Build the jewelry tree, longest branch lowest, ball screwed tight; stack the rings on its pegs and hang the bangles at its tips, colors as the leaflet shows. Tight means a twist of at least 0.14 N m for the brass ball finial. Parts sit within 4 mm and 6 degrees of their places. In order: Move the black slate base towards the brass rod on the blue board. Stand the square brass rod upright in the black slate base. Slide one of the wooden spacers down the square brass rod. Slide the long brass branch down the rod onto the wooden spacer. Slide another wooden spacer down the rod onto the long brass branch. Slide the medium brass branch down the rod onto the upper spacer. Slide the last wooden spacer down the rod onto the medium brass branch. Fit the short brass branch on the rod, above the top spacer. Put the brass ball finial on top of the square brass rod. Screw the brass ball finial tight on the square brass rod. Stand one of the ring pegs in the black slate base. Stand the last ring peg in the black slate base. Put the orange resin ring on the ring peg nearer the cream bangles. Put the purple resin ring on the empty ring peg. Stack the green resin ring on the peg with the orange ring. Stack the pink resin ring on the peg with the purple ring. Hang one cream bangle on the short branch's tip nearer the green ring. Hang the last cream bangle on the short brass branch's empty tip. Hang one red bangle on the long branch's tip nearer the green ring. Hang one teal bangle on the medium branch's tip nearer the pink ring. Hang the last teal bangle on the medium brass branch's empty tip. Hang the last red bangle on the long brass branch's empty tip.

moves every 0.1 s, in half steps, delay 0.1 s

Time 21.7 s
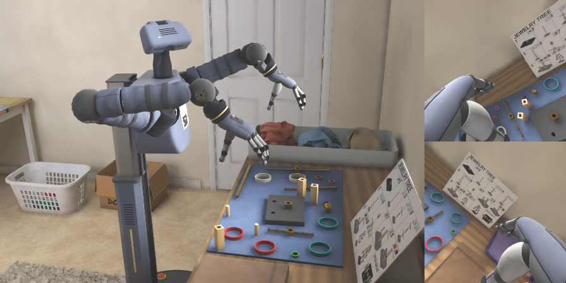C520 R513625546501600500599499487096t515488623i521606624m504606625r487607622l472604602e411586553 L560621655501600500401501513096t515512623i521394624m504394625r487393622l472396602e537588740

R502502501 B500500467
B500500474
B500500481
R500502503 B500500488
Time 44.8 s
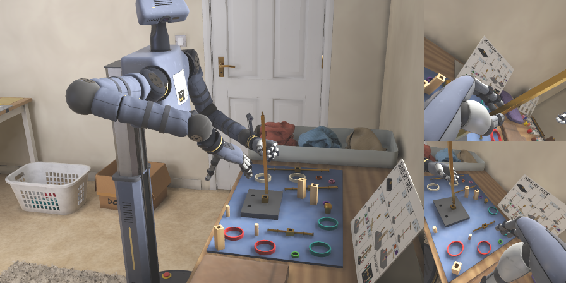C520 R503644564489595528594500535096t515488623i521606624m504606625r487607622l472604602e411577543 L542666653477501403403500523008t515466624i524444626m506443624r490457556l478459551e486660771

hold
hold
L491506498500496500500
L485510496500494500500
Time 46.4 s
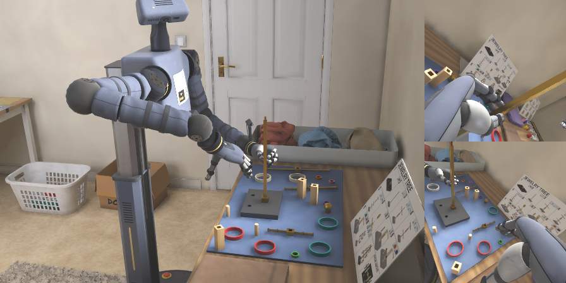C520 R503644565489595528594500535096t515488623i521606624m504606625r487607622l472604602e411577543 L542670653481497402402495519008t515466624i524444626m506443624r490457556l478459551e481663768

L500528500
L500528500
L500522500
L500518500
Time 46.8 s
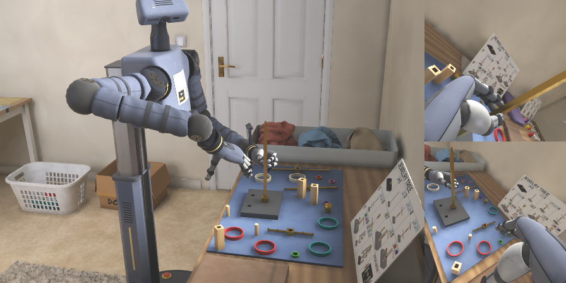C520 R503644565489595528594500535096t515488623i521606624m504606625r487607622l472604602e411577543 L542675653481496402402495519008t515466624i524444626m506443624r490457556l478459551e479665766

L499514502
L499510502
hold
L500504500
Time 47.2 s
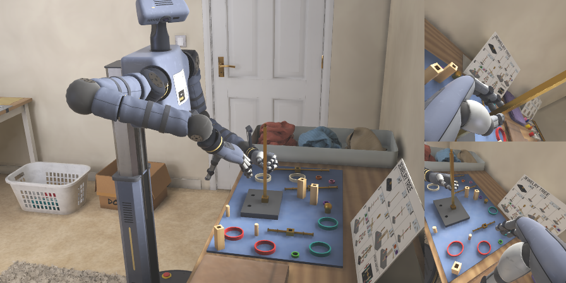C520 R503644565489595528594500535096t515488623i521606624m504606625r487607622l472604602e411576543 L542677653481496402402495519008t515466624i524444626m506443625r490457556l478459551e478666765

hold
Lt502491498i499506498m500503499
Lt501497499i499502499m500501499
Lt500501500i500499500m500499500
Lt500502500i500498500m500498500
Lt500503500i500497500m500497500
Lt500504500i500496500m500496500
Lt500505500i500491500m500495501r500502504l500501504
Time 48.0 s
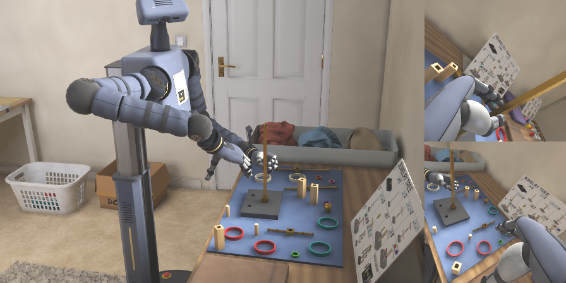C520 R503644565489595528594500535096t515488623i521606624m504606625r487607622l472604602e411577543 L542677653481497402402495519012t515468624i524442626m506440625r490457556l478459551e478666765

Lt500503500i500493500m500496501r500501503l500501503
Li499496499m500497500r500502507l501502506
Lr500501504l500500503
Ll500500503
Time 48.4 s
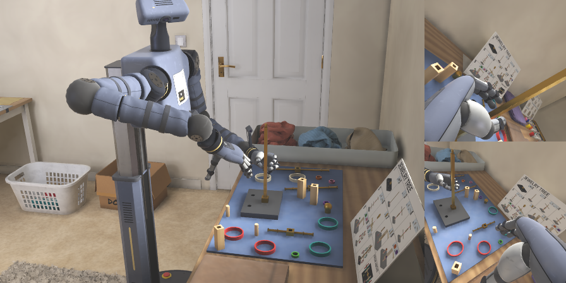C520 R503644565489595528594500535096t515488623i521606624m504606625r487607622l472604602e411577543 L542677653481497402402495519023t515472624i524434626m506435625r490459560l478460554e478666765

Lr500500502l500500502
Lr500500502
L500500500r500500502
Lr500500502l501500501
Lr500500502
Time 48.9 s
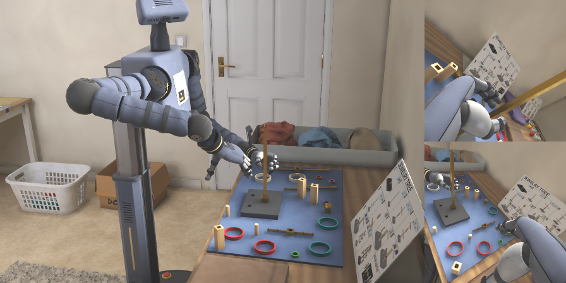C520 R503644565489595528594500535096t515488623i521606624m504606625r487607622l472604602e411577543 L542677653481497402402495519024t515473624i523434625m506434625r490460564l478460558e478666765

L501502506
L505504526l500501501
L511506548502498501500
L519510554510490503500
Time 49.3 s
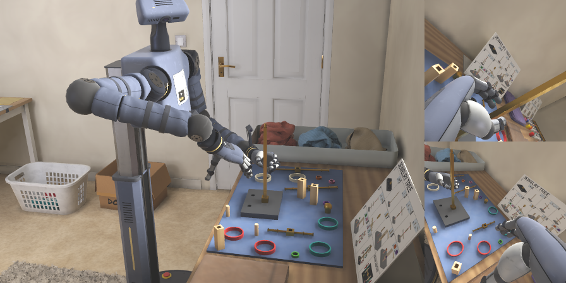C520 R503644564489595528594500535096t515488623i521606624m504606625r487607622l472604602e411577543 L543677656481497402402495519024t515473624i523434625m506434625r490460566l479461559e478665766

L525516547516482505500t500504500i500496500m500495500
L527518531522478507500t500508500i500492500m500491500
L526518515525476507500
L525518507525474507500
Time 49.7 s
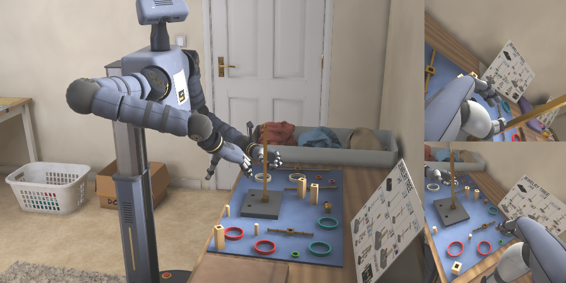C520 R503644565489596528594500535096t515488623i521606624m504606625r487607622l472604602e411577543 L548680666492508401401490507031t515476624i523430625m506430625r490460566l479461560e478660774

L524518505525474507500
L524516505525474507500e540486507
L522516507524474508500
L524516505524474508500
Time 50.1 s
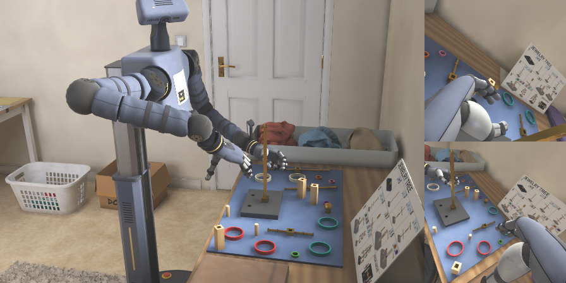C520 R503644565489595528594500535096t515488623i521606624m504606625r487607622l472604602e411577543 L554684667511527404402485485040t515480624i523426625m506426625r490460566l479461560e483658776

L522518504525476507500
L522518501525476507500
L523518503527474508500
L522518504526474509500e525514461
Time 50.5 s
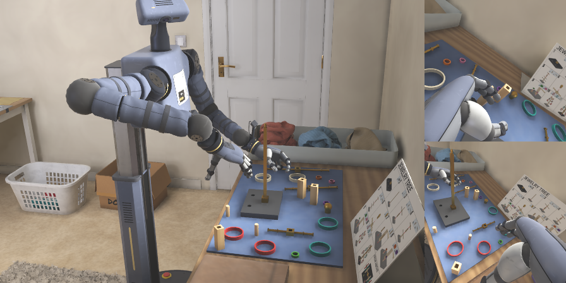C520 R503644565489595528594500535096t515488623i521606624m504606625r487607622l472604602e411577543 L560688669527544414408485464040t515480624i523426625m506425625r490460566l479461560e488659772

L525518504525474507500
L525518504525474507500
L523518503526474509500
L526518502526476509500
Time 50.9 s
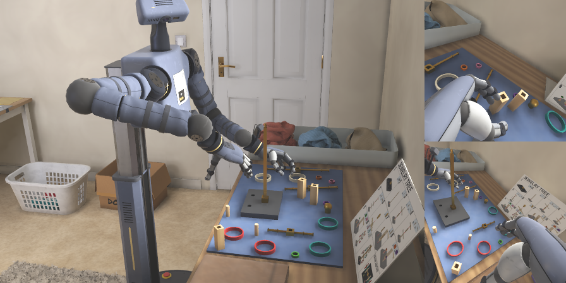C520 R503644565489596528594500535096t515488623i521606624m504606625r487607622l472604602e411576543 L566692670539561431418489444040t515480624i523426625m506425625r490460566l479461560e492663762

L526518502525476507500
L524518501522478504500
L523520500519480504500e522504451
L518524499514486505500
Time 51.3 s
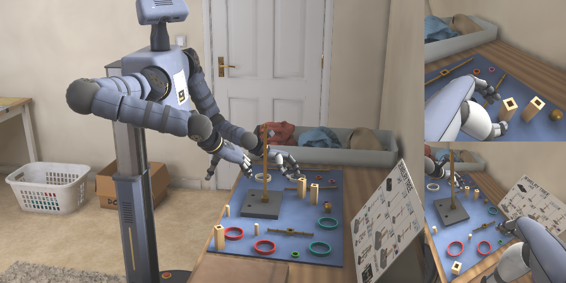C520 R503644564489595528594500535096t515488623i521606624m504606625r487607622l472604602e411576543 L571697671546574451430496429040t515480624i523426625m506425625r490460566l479461560e496667749

L515522496508492503500
L508516496504496501500
L503506500
hold
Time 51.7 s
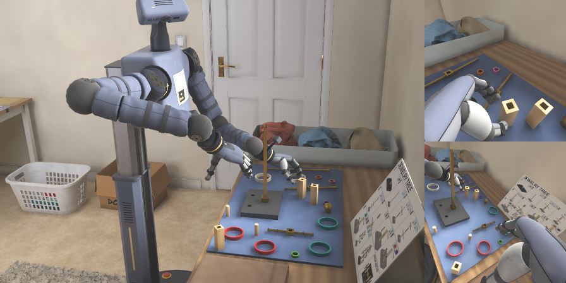C520 R503644564489595528594500535096t515488623i521606624m504606625r487607622l472604602e411576543 L575701671547579460436500424040t515480624i523426625m506425625r490460566l479461560e499667742

hold
hold
hold
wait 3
L505518496
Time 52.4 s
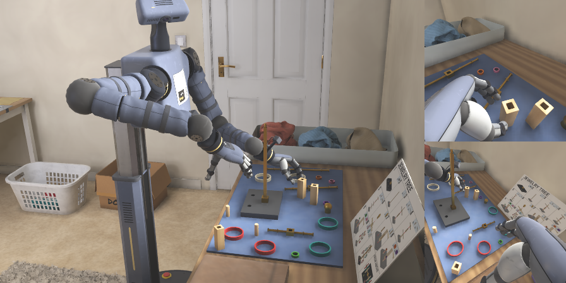C520 R503644565489595528594500535096t515488623i521606624m504606625r487607622l472604602e411576543 L575701671547579460436500423040t515480624i523426625m506425625r490460566l479461560e499667742

L512534491
L515540486
L515540486
L514534488
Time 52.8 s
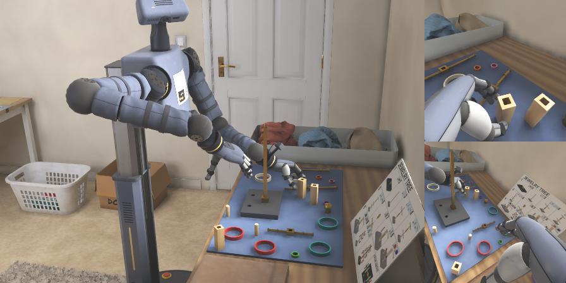C520 R503644565489595528594500535096t515488623i521606624m504606625r487607622l472604602e411576543 L577707669547579461436500423040t515480624i523426625m506425625r490460566l479461560e499667739

L510526490
L504514495
L500506500
hold
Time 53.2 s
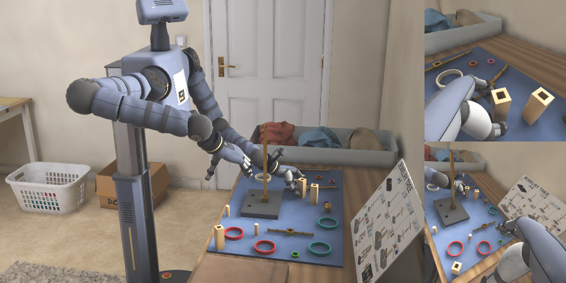C520 R503644565489595528594500535096t515488623i521606624m504606625r487607622l472604602e411576543 L579712668547579460436500423040t515480624i523426625m506425625r490460566l479461560e499668736

Lt500494500i500504500m500504500
hold
Lt500494500i500504500m500504500
Lt500495500i500504500m500504500
Lt500496500i500504500m500504500
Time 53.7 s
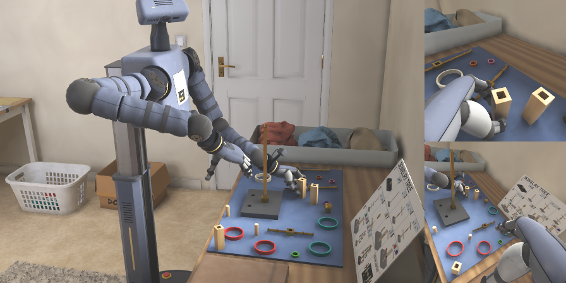C520 R503644564489595528594500535096t515488623i521606624m504606625r487607622l472604602e411576543 L579712668547579460436500423029t515474624i523430625m506430625r490460566l479461560e499668736

Lt500496500i500504500m501504500
Lt500496500i500504500m501504500
Lt500499500i500499500m500499500
Lt500495498i500501499m500501499r500500499l500500499
Lt501491497i500503499m499503499r500500497l501499498
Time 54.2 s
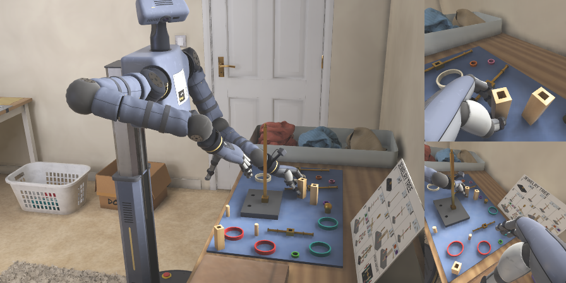C520 R503644565489595528594500535096t515488623i521606624m504606625r487607622l472604602e411576543 L579712668547579460436500423024t515472625i524433625m507433625r490460566l479461560e499668736

Lt501489497i499506499m500506498l501500497
Lr500500497l501499497
Lr500500497
Lr500500497l500500498
Lr500500497l500500498
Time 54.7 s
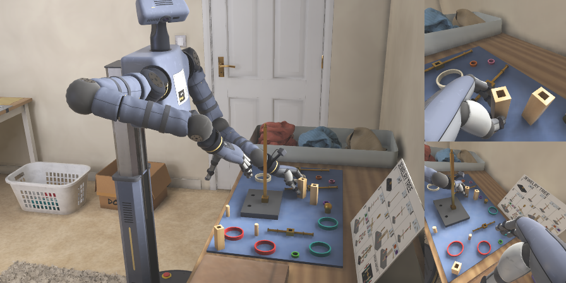C520 R503644565489595528594500535096t515488623i521606624m504606625r487607622l472604602e411576543 L579712668547579460436500423022t515470624i523434625m507433625r490460562l479460556e499668736

Lr500500497l500500498
hold
L500490500r500499497l500499498e510496507
L500466500500502500500
L495440506500508500500
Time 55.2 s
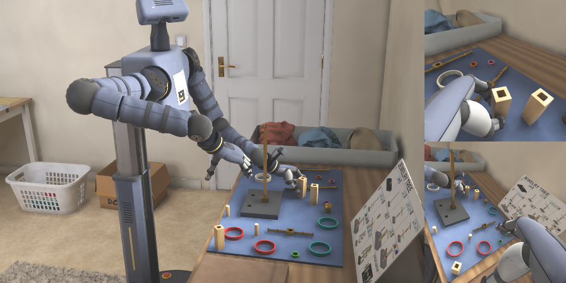C520 R503644564489595528594500535096t515488623i521606624m504606625r487607622l472604602e411577543 L579710668547579460435500424022t515470624i523434625m507433625r490459558l479460553e500667737

L486422515500516500500r499499499l500499499
R499502502 L479414521500526500500e512480570
L475410526500532500500e518470582
L474410528500534500500r500498499e517464580
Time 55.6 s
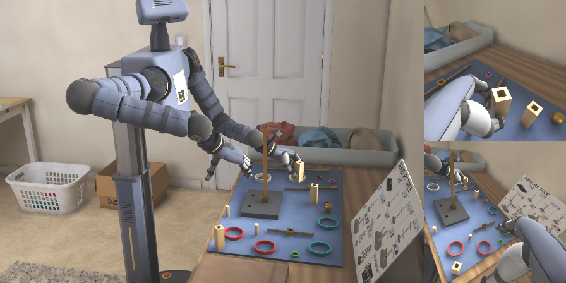C520 R503644564489595528594500535096t515488623i521606624m504606625r487607622l472604602e411577543 L575692671541579454425500434022t515470624i523434625m507433625r490458556l478459552e501665747

L473412525500536500500e518460576
L471412515499536502500e522458567
L467412507499536502500e526456555
L467412497500536500500e530456540
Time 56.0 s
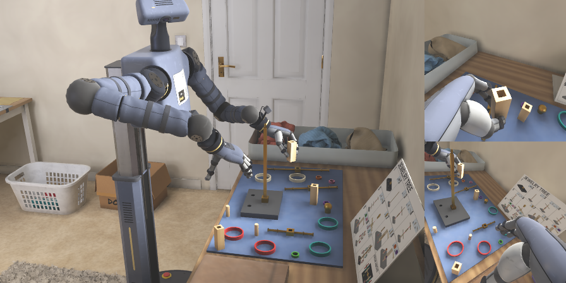C520 R503644565489595528594500535096t515488623i521606624m504606625r487607622l472604602e411577543 L568672675527579445410500456022t515470624i523434625m507433625r490457556l478458551e505657763

L464412488500534500500e535458527
L463414477500534500500e541462509
L461418468500534500500e545468494
L462420461499532502500e550472480
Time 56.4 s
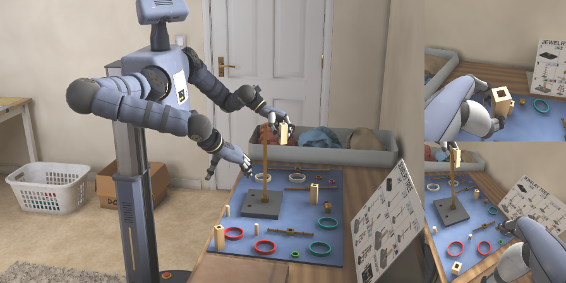C520 R503644565489595528594500535096t515488623i521606624m504606625r487607622l472604602e411576543 L559652671512579440402501481022t515470624i523434625m507433625r490457556l478458551e512648769

L461422455499532502500
L459424451500530500500
L459426451500530500500
L462432454500528500500
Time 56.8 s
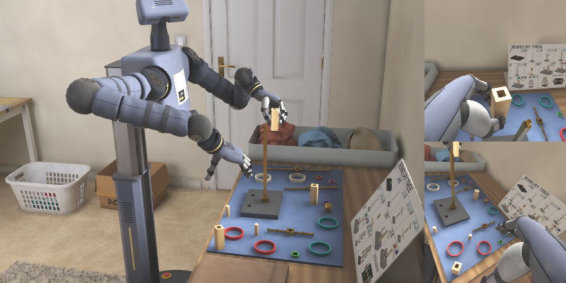C520 R503644565489595528594500535096t515488623i521606624m504606625r487607622l472604602e411576543 L550635661498579439400500504022t515470624i523434625m507433625r490457556l478458551e523643762

L467444457499526502500
L473466467499520502500
L483494480500512500500
L492510491500506500500
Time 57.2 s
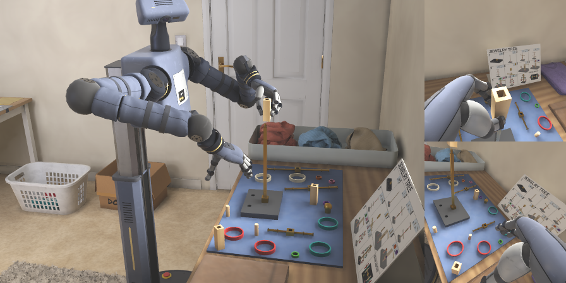C520 R503644564489595528594500535096t515488623i521606624m504606625r487607622l472604602e411576543 L542624653487579440402500521022t515470624i523434625m507433625r490457556l478458551e531638751

hold
hold
hold
hold
L500514500497498498500
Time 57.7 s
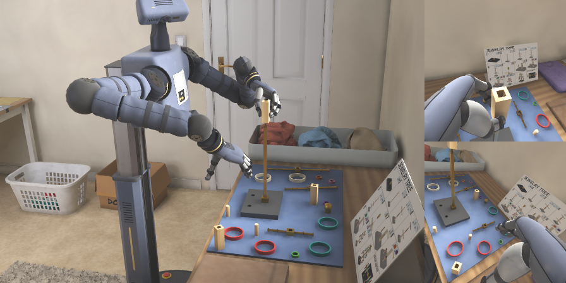C520 R503644565489595528594500535096t515488623i521606624m504606625r487607622l472604602e411576543 L542625652486579440403500523022t515470624i523434625m507433625r490457556l478458551e531639751

L499526502495496496500
L498528503497496498500
L498524503497498498500
L499520502
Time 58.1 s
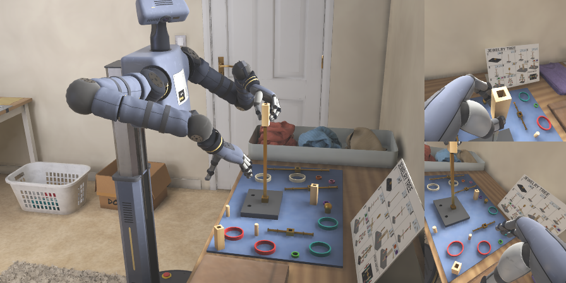C520 R503644565489595528594500535096t515488623i521606624m504606625r487607622l472604602e411576543 L542629652488578438402502521022t515470624i523434625m507433625r490457556l478458551e528642753

L500518500
hold
hold
L500502500
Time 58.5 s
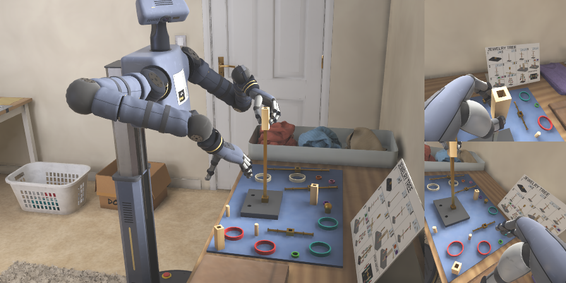C520 R503644565489595528594500535096t515488623i521606624m504606625r487607622l472604602e411576543 L542632653489577438402503521022t515470624i523434625m507433625r490457556l478458551e526644755

hold
L500506500
L500528500e493504510
L500554500e480514520
L499574502e466522525
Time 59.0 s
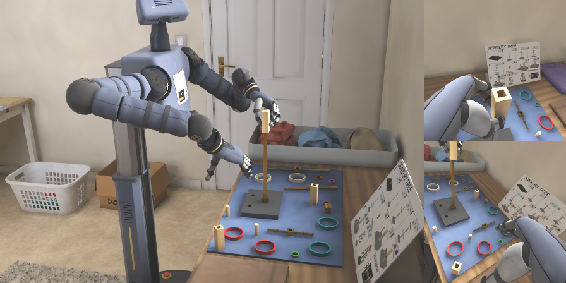C520 R503644564489595528594500535096t515488623i521606624m504606625r487607622l472604602e411576543 L542636652489577438402503521022t515470624i523434625m507433625r490457556l478458551e525644756

L499584502e458526526
L502588501e456524525
L500588500e459522521
L500588500500498500500e461520518
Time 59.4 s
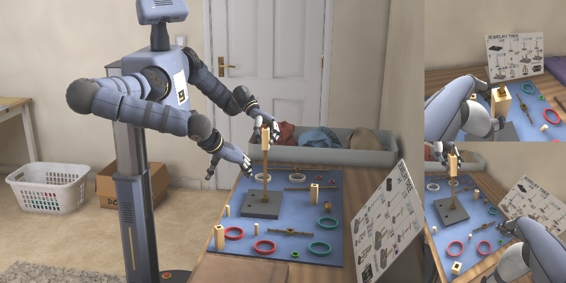C520 R503644565489596528594500535096t515488623i521606624m504606625r487607622l472604602e411576543 L542654652489577438402503521022t515470624i523434625m507433625r490457556l478458551e515650762

L500588500
L500586500
L499586502
L499588502
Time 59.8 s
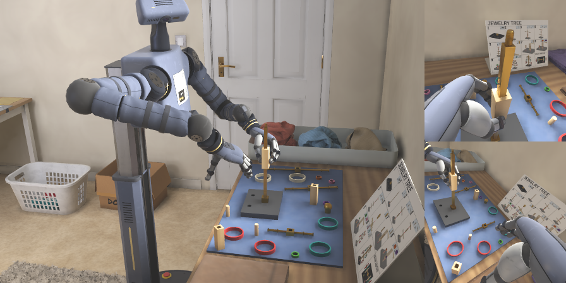C520 R503644565489595528594500535096t515488623i521606624m504606625r487607622l472604602e411576543 L542673652489577438402503520022t515470624i523434625m507433625r490457556l478458551e506655765

L500588500e475514503
L500584500
L500580500
L500568500
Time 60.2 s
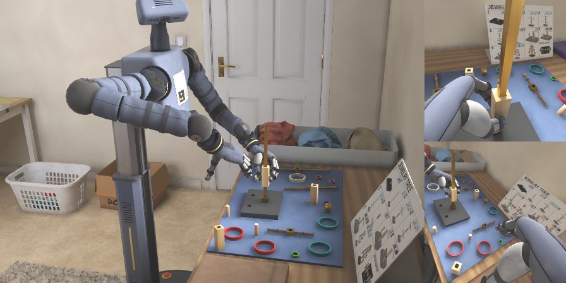C520 R503644565489595528594500535096t515488623i521606624m504606625r487607622l472604602e411577543 L542692652489577438402503520022t515470624i523434625m507433625r490457556l478458551e500658765

L500552500
L500534500
L500522500
L500512500
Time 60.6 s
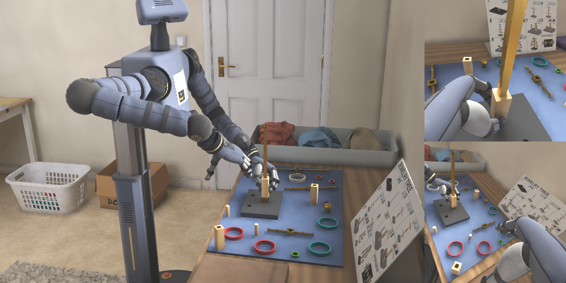C520 R503644565489595528594500535096t515488623i521606624m504606625r487607622l472604602e411577543 L542702652489577438402503520022t515470624i523434625m507433625r490457556l478458551e496661764

L500506500
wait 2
Lt501495499i500503499m499502499
Lt500499500i500500501m500500501
L500504500t500501500i500498500m500498500
Lt500503500i500497500m500497500
Lt500504500i500496500m500496500
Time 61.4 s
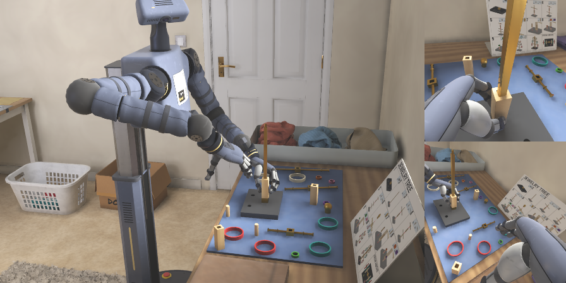C520 R503644565489595528594500535096t515488623i521606624m504606625r487607622l472604602e411577543 L542702652489577438402503520024t516472624i523433626m506433625r490457556l478458551e495661763

Lt500506500i500495500m500495500r500501502l500501502
Li500497500m500497500r500504504l500501504
Lt500504500r500501505l500501503
Lr500501503l501502503
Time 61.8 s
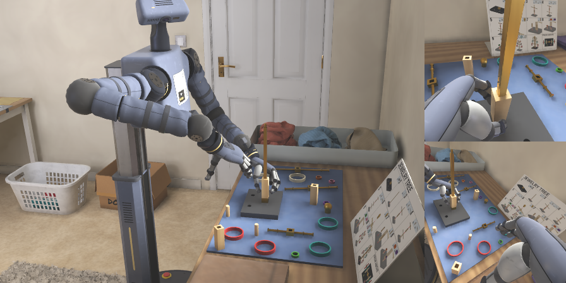C520 R503644565489595528594500535096t515488623i521606624m504606625r487607622l472604602e411577543 L542702652489577438402503520035t516478624i523428626m506427625r490459559l478460554e495661763

Lr500499504l501502503
Ll501501503
Lr500499503
Lr500500502l500500502
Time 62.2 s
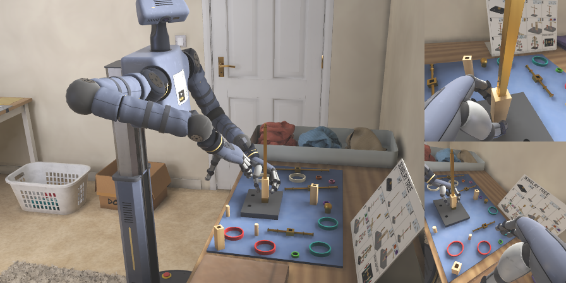C520 R503644565489595528594500535096t515488623i521606624m504606625r487607622l472604602e411577543 L542702652489577438402503520037t515479624i523428626m506427625r490459564l479461558e495661763

L500500500
L503492512r500501501
L507480533r500501501
L513474555502494501500e508468549
L523476573502484504500e497468553
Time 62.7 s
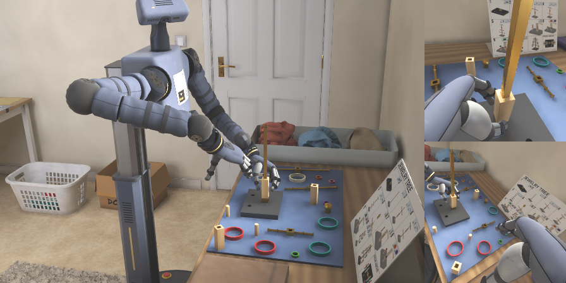C520 R503644564489595528594500535096t515488623i521606624m504606625r487607622l472604602e411577543 L542700656489577438402503520037t515479624i523428626m506427625r490459565l478461559e496659767

L530486576503474502500t500502500i500498500m500498500e483478542
L532498564505468504500
L532504554506464505500
L531506551506462505500
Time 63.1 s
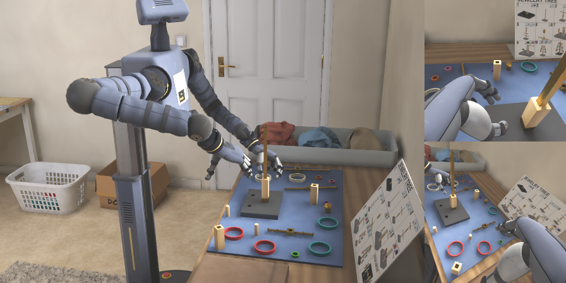C520 R503644565489595528594500535096t515488623i521606624m504606625r487607622l472604602e411577543 L549696671498579438400500502039t515480624i523426626m506426625r490460566l478461559e493655775

L531506551505464504500
L530508550505464504500
L530508550506464505500e492508491
L529506547506464505500e497508490
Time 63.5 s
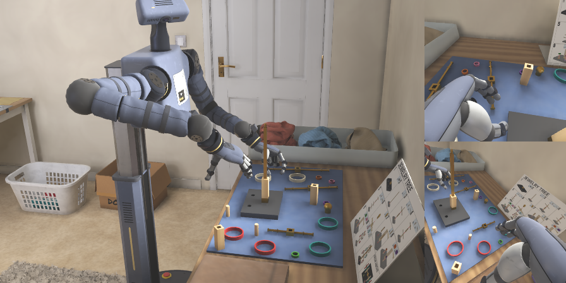C520 R503644565489595528594500535096t515488623i521606624m504606625r487607622l472604602e411577543 L556697683512581443403497474040t515481624i523426626m506425625r490460566l478461559e487657775

L531506546506464505500e498510486
L528508546506464505500e498512483
L529506547506464505500e502512481
L529506547506464505500e504512478
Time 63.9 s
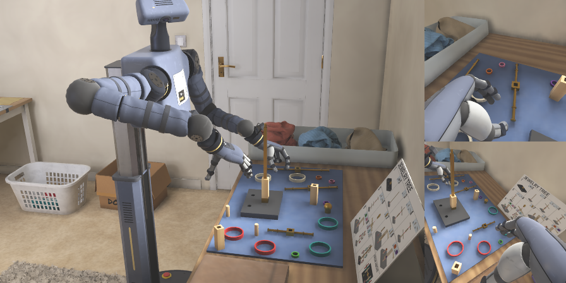C520 R503644565489595528594500535096t515488623i521606624m504606625r487607622l472604602e411577543 L563698694524584452414495449040t515481624i523426626m506425625r490460566l478461559e486659772

L531506546505464504500e507510478
L531506546505462504500e511510476
L531506546506464505500
L532506547506464505500
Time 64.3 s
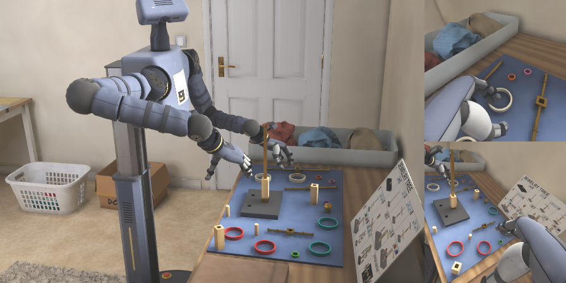C520 R503644565489596528594500535096t515488623i521606624m504606625r487607622l472604602e411576543 L570699704533587463432494427040t515481624i523426626m506425625r490460566l478461559e487662768

L532506547506464505500
L531506549506464505500
L533506550506464505500
L533506550508464503500e531500476
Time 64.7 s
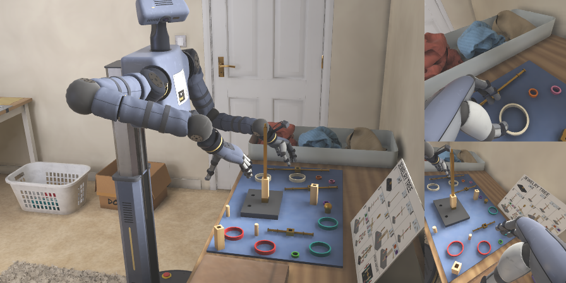C520 R503644565489595528594500535096t515488623i521606624m504606625r487607622l472604602e411576543 L577700716538590477455496411040t515481624i523426626m506425625r490460566l478461559e491664762

L532508547506466505500
L529510542505470504500
L523512533503478502500
L515518524503486502500
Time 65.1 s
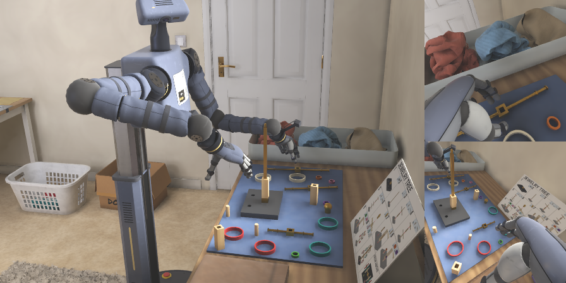C520 R503644565489595528594500535096t515488623i521606624m504606625r487607622l472604602e411577543 L584701727539592490479499402040t515481624i523426626m506425625r490460566l478461559e496664756

L508518513502492501500
L504512505
hold
hold
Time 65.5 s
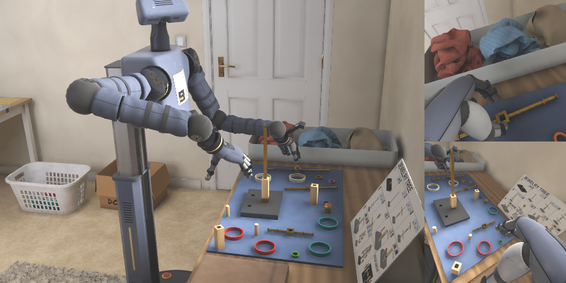C520 R503644565489595528594500535096t515488623i521606624m504606625r487607622l472604602e411577543 L586704730538592494486499401040t515481624i523426626m506425625r490460566l478461559e498664754

L500526500
L500550500
L500554500
L500544500
